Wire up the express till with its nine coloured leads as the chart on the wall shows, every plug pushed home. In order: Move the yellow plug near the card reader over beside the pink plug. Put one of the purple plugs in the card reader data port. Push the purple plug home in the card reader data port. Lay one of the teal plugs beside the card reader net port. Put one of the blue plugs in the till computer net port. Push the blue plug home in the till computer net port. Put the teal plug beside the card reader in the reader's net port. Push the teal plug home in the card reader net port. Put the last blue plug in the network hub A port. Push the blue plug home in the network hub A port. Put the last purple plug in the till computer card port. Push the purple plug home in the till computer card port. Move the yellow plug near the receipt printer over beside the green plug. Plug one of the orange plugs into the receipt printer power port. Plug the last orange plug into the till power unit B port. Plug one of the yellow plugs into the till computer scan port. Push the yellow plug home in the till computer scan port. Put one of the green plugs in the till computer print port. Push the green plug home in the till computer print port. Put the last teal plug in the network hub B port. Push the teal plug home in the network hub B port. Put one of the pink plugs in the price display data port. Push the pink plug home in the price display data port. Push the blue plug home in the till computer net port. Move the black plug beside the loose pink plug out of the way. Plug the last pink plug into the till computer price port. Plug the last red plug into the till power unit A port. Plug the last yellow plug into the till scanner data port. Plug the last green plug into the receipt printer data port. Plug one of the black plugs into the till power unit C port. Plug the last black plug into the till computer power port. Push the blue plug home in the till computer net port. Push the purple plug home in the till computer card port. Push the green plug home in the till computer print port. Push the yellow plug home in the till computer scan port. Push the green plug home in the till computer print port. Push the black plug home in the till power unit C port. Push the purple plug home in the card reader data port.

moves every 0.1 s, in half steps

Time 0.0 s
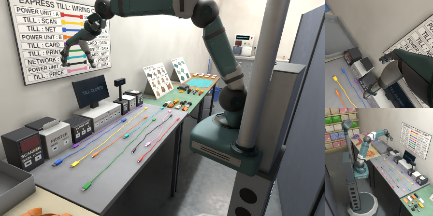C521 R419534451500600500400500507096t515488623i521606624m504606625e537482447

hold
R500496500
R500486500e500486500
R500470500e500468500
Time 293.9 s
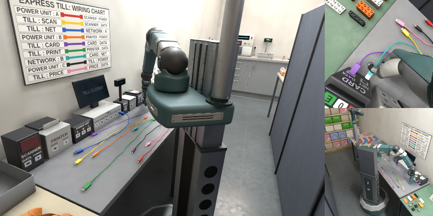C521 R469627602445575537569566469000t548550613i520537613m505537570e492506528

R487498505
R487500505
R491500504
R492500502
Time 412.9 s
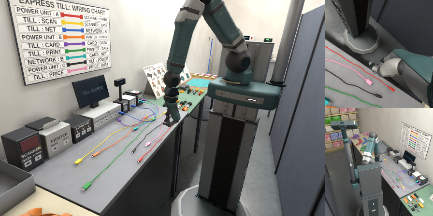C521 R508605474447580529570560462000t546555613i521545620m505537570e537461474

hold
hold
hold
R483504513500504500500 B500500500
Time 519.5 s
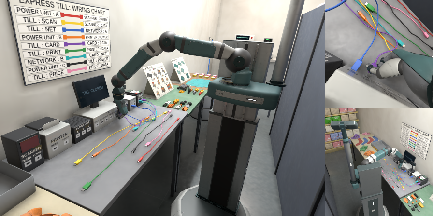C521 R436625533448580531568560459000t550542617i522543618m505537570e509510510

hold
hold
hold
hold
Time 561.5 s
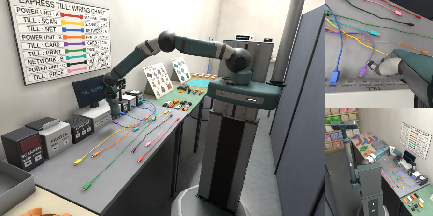C521 R434620520467580551543560433000t554553614i520545620m505537570e507510501

R491526521500488500500
R489536530500486500500
R487536532500484500500
R489536523500486500500
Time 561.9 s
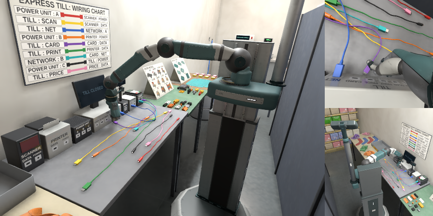C521 R431626526463580547550560438000t554553613i520545620m505537570e506518504

R493534514500492502500
R498528507500496502500
R499520504
R500512500
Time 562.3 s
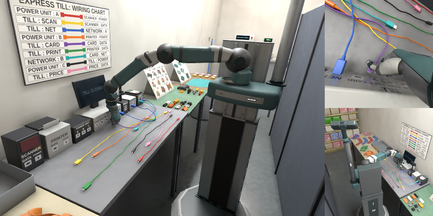C521 R430632528460580545552560440000t554553613i520545620m505537570e506525505

hold
hold
Rt499501498
R500500502t499500499
R502502501t500497501
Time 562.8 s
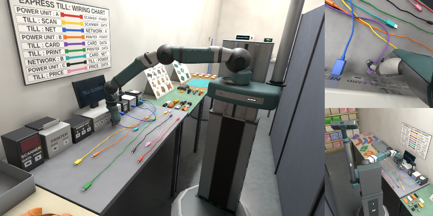C521 R430633527460580545552560440000t554553612i520545620m505537570e506526505

R503502503t500498501
hold
Rt500498501
hold
hold
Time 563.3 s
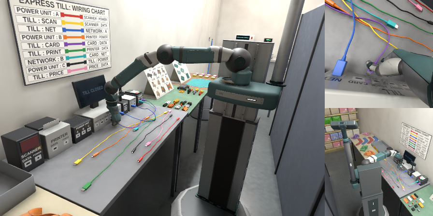C521 R430633528460580545552560440000t554550613i520545619m505537570e506525506

Rt495500502
R502500500t495501501i500501500
hold
Rt495502501i500501500
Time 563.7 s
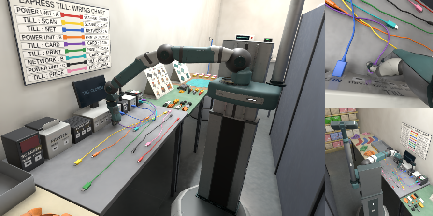C521 R431633528460580545552560440000t551549615i520545619m505537570e506525506

hold
Rt495503501i500501501
hold
Rt496502500i500499500
Rt497502500i500498499
hold
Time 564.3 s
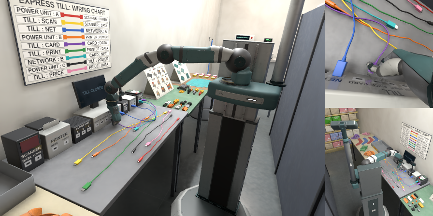C521 R431633528460580545552560440000t550550615i520546620m505537570e506525506

Ri500498499
hold
R500500500
R503492497
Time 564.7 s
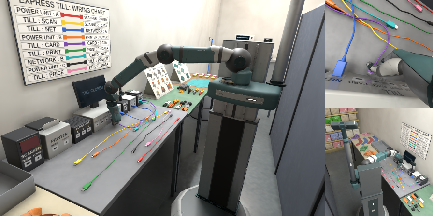C521 R431633528460580545552560440000t550550615i520544619m505537570e506525506

R506482492
R504472493i500502501
R501470498
R500482500i500503501
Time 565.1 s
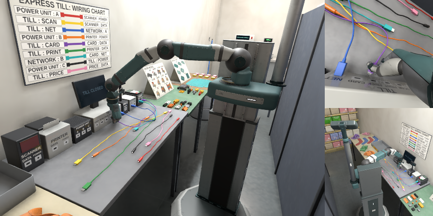C521 R432628527460580545552561440000t550550615i520545620m505537570e506519505

hold
hold
R508486508500496500500i500499499
R516472516500492500500
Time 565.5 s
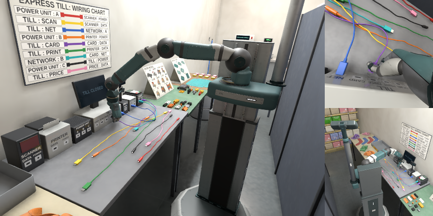C521 R432627527460580545553560440000t550551615i520547620m505537570e507516505

R520462522500488500500
R520464522500486500500
R516474525500486500500
R516484529500486502500
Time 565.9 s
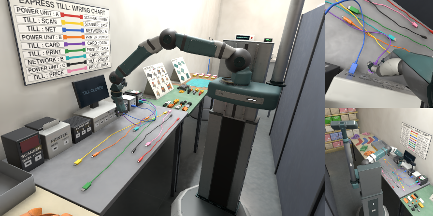C521 R436620531456579542557561445000t550551615i520546619m505537570e509507508

R516494533500482502500
R516498537500480502500
R516502539500480502500
R514502538500482502500
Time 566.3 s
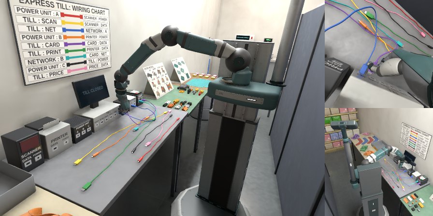C521 R439619540449578535564562455000t550551615i520546619m505537570e511503513

R507506527500488502500
R500512515500494500500
R498510507
hold
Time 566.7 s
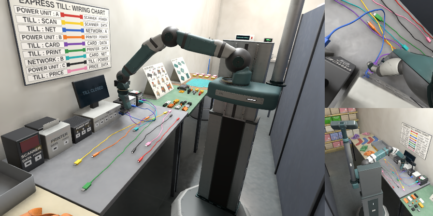C521 R440621544446578532567562459000t550551615i520546619m505537570e511505515

hold
hold
Ri500498500
hold
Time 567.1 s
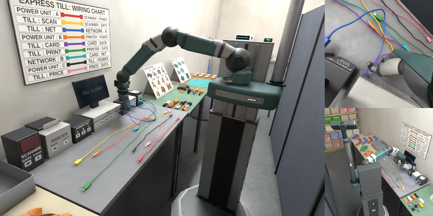C521 R440621544446578532566562459000t550551615i520546619m505537570e511505515

hold
hold
R500500500500498500500
hold
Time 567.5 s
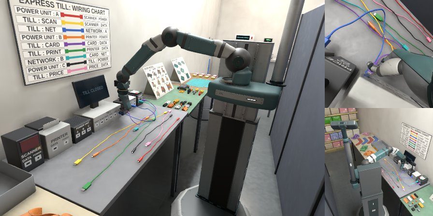C521 R440621544446578532567562459000t550551615i520545620m505537570e511505515

hold
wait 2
R500504500500496502500
R498508500500492502500
R498508500
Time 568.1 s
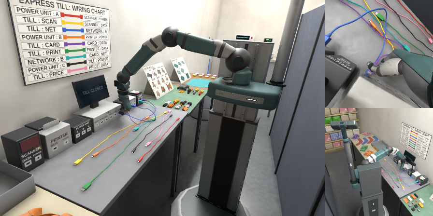C521 R439621544445578530567563462000t550551615i520545620m505537570e511505515

R500506500
R500506500
R500508500
R500508500
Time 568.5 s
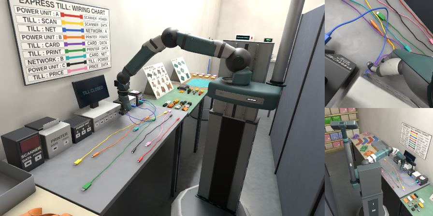C521 R439622544444578530568563462000t550550615i520544619m505537570e511506515

R498510500
R498510500
R498510500
R500510500
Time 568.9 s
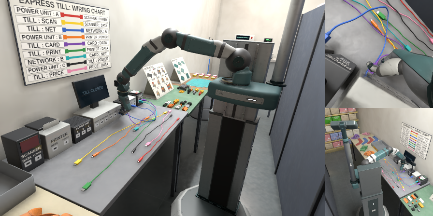C521 R439623544444578530568563462000t551550615i520543619m505537570e511507515

hold
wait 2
Ri500502501
R498508500t497502500
hold
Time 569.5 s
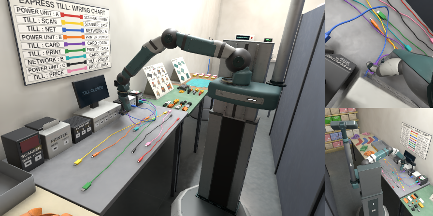C521 R439623544444578530568563462000t551550615i520543618m505537570e511507515

R500508500
hold
hold
R501502496
R504498491
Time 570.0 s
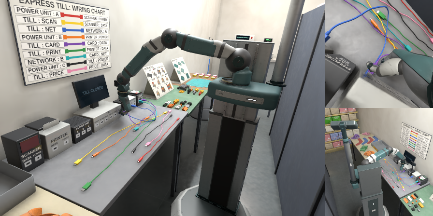C521 R439623543444578530568563462000t551549615i520543619m505537570e511507515

R501496481500498498500
R497496470
R493496463499498496500
R490498459t497501501
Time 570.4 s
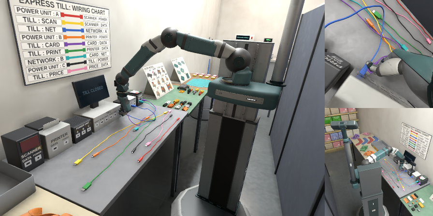C521 R439623537446579529569561462000t552550614i520545619m505537570e510506513

R491502463
R494508477500500498500
R494514491
R494518500
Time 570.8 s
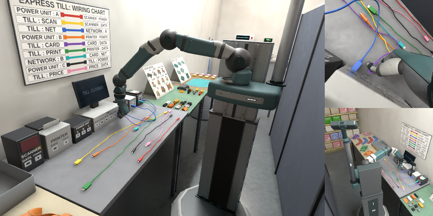C521 R438624533447580528570561462000t551550615i520545620m505537570e509508510

R496514501
hold
hold
hold
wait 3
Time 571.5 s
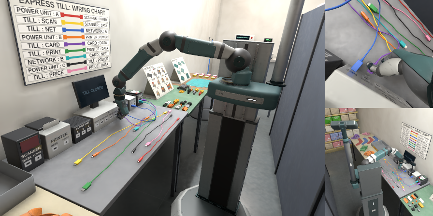C521 R437626533447580528570561462000t551550615i520545620m505537570e509510510

Rt498501500i500501500
hold
hold
Rt495489506i500499500
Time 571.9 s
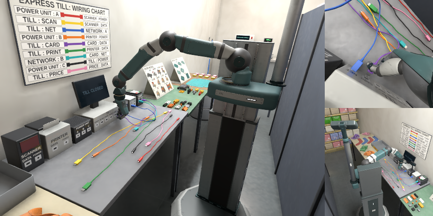C521 R437626533447580528570561462000t551550615i520547620m505537570e509510510

Rt496485507
R500500500500500498500t496484507
Rt499488504
Rt501497501
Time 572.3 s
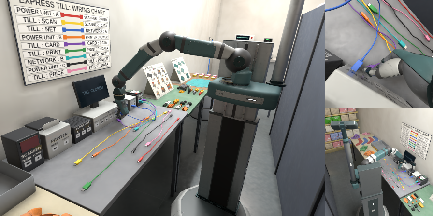C521 R437626533447580528571560462000t547534622i520545620m505537570e509510510

Rt496509499
R502500500t491515498
Rt489515498
Rt491510498
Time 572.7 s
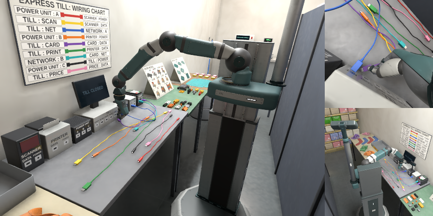C521 R437626533447580528571560462000t540545621i520545620m505537570e509510510

Rt494506498
hold
hold
R511496495500502500500
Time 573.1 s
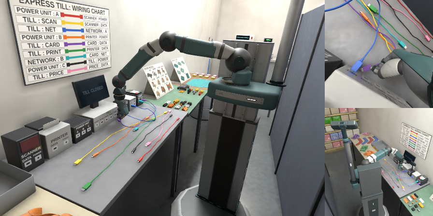C521 R437626533447580528571560462000t535551619i520545620m505537570e509510510

R520490491500504500500
R516486488500512500500
R503488489500522500500
R491488490500534500500
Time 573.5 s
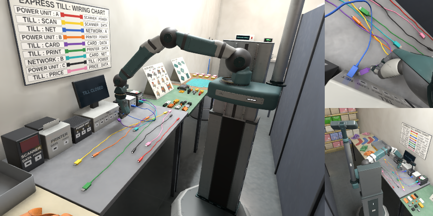C521 R440624531451580535565560454000t535551619i520545620m505537570e509506509

R485488491500544500500
R485486491500546500500
R485486491500546500500
R485488491500542500500
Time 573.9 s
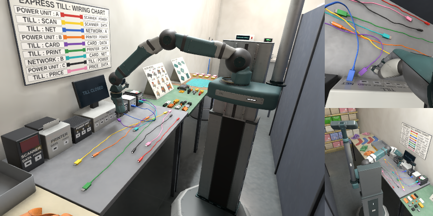C521 R437621530466580549546560435000t535551619i520545620m505537570e509508507

R488492493500536500500
R493494496500520500500
R498498499500506500500
hold
R500500500
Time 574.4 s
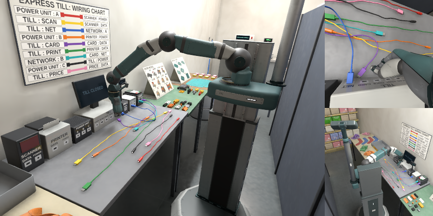C521 R436620529472580553537560429000t535551619i520545620m505537570e508510506

Rt496502499i501500500
Rt510502497
Rt511502497
hold
Rt508501498
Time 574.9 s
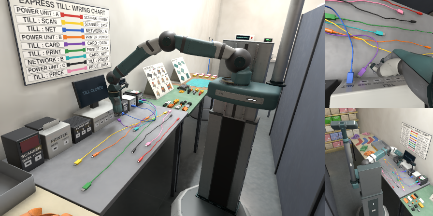C521 R436620529472580553538560429000t545553616i521545620m505537570e508510506

Rt508500498
Rt508500497
hold
hold
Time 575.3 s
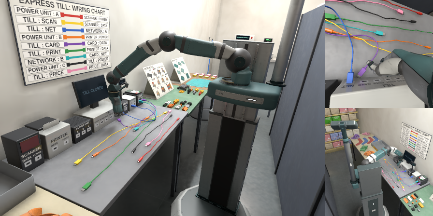C521 R436620529472580553538560429000t553553613i521545620m505537570e508510506

hold
Rt490496505
Rt487494507
hold
hold
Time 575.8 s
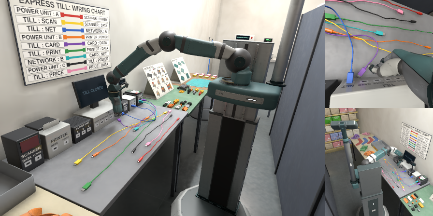C521 R436620529472580553538560429000t542548619i521545620m505537570e508510506

hold
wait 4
Rt505500499
Rt510500497
hold
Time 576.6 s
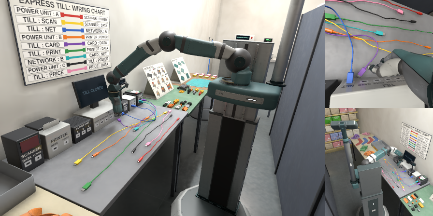C521 R436620529472580553538560429000t545547619i521545620m505537570e508510506

hold
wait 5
Ri500502501
hold
hold
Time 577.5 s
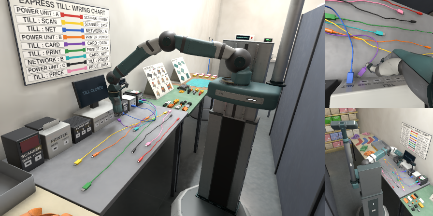C521 R436620529472580553538560429000t551547617i521547621m505537570e508510506

hold
hold
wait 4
R504518507
R506534515500502500500
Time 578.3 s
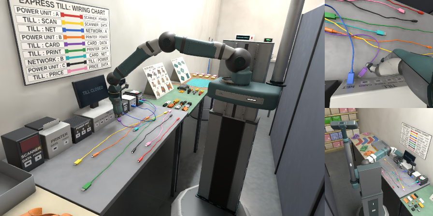C521 R437622530472580553537560429000t550547617i521547621m505537570e508511506

R506544517
R503544514500502502500
R502536508500502502500
R503526503
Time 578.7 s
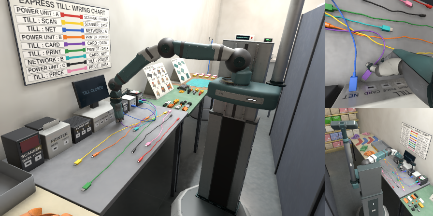C521 R437631533473580554536560429000t550547617i521547621m505537570e507518508

R503516503
R503512505
hold
hold
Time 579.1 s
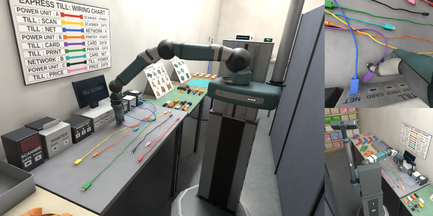C521 R438633533472580554536560429000t550547617i521547621m505537570e507520509

hold
hold
Rt500501500
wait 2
Rt493500502
hold
Rt493500502
Rt493500501
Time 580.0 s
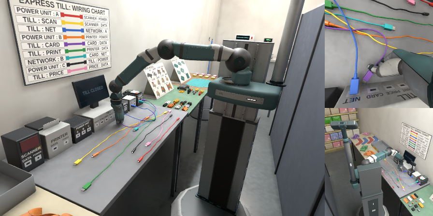C521 R438633533472580554536560429000t544547619i521547621m505537570e507520509

Rt493500501
Rt493499501
Rt493499501
Rt493499502
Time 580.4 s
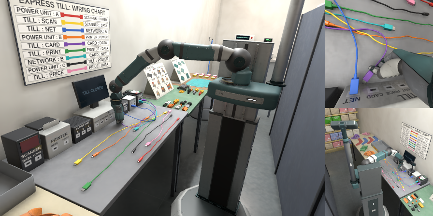C521 R438633533472580554536560429000t538547620i521547621m505537570e507520509

Rt493498502
Rt493499502i500499501
Rt492499502i500500501
Rt492499502i500501501
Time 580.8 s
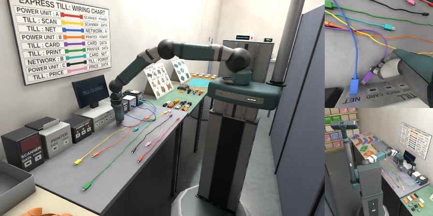C521 R438632533473580554536560429000t535546621i520545621m505537570e507519509

Rt492498501i500503501
hold
R503502497500492500500
R506502492500486500500
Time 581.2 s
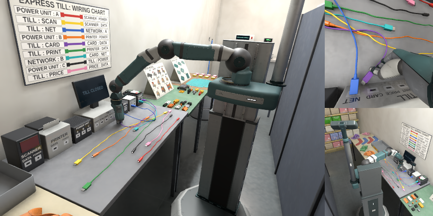C521 R438632533471580553537560430000t535546621i520545620m505537570e507519509

R508502490500484500500
R510502489500484500500
R510502489500482498500
R510500489500482498500
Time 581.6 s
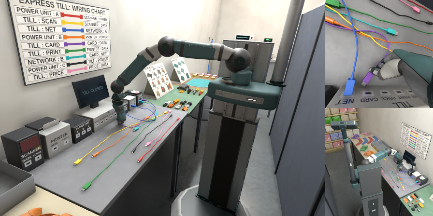C521 R439633531466580550544561434000t534545621i520545620m505537570e507516508

R510500489500484500500
R510502489500484500500
R508502490500484500500
R508500492500484500500
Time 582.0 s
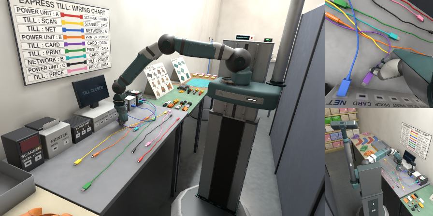C521 R441633528459580545554560441000t534544621i520545620m505537570e508513507

R507500494500490500500
hold
hold
hold
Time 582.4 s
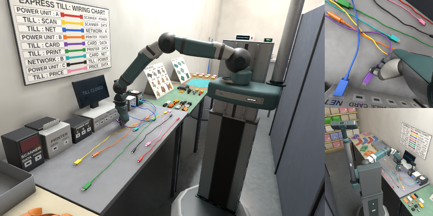C521 R442633527457580543556560443000t534544621i520545620m505537570e508512506

Rt501505499i501504501
hold
R500502500
Ri501504502
R500502500t500501500
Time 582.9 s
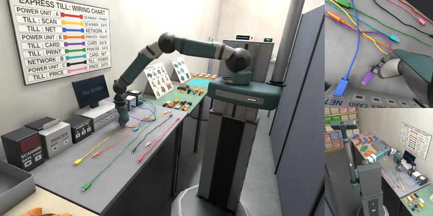C521 R442632527457580543556560443000t536548621i521547621m505537570e508512506

Rt500499500i500503502
Rt500498500
Rt500496500
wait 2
Rt500503500i500499500
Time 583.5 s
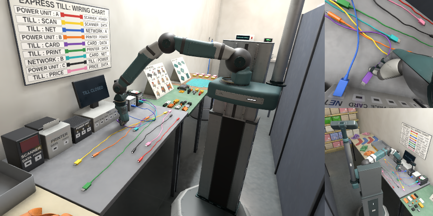C521 R442633527457580543556560443000t537544621i521547621m505537570e508512506

Rt501503500i500499500
R500498500t510503498
R500488500t506503498i500501500
R498478500t506502498
